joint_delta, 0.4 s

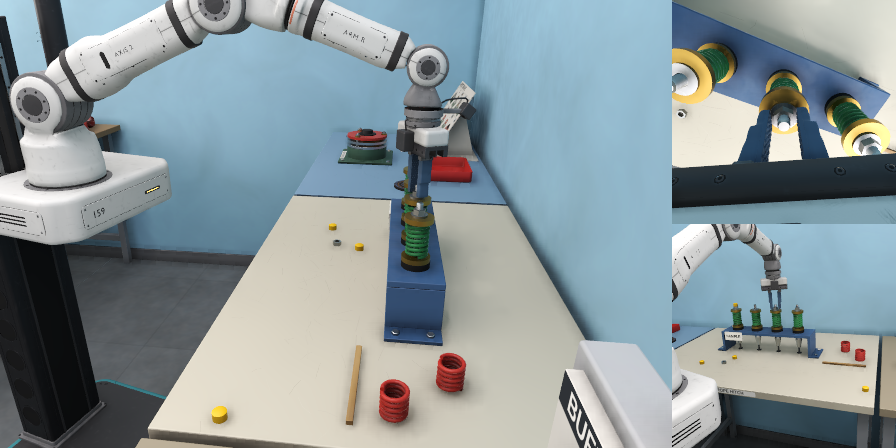R joints -13 59 52 0 69 153, 761 167 215, 0 0 -100, 65 -76 0, 24. Torso joints 591. Base. Camera 928 -724 507, -32 87 -38, 94 35 1

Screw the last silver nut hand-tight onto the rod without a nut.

R500497496500506503510 B500500500
